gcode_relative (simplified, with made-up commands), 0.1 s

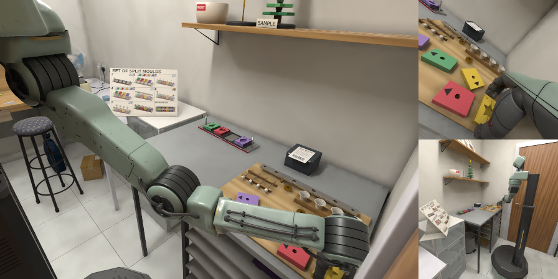R 446 -634 36, 1 0 -100, 100 -4 1, 79, tips 19 7 149, 31 105 150, 8 106 150, -14 48 79. Base. Camera -36 -655 594, 64 60 -48, 70 -71 3

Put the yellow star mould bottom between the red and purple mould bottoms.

G91 G1 X0.0 Y0.3 Z-1.4 A0.0 B0.0 C0.0 S79.7
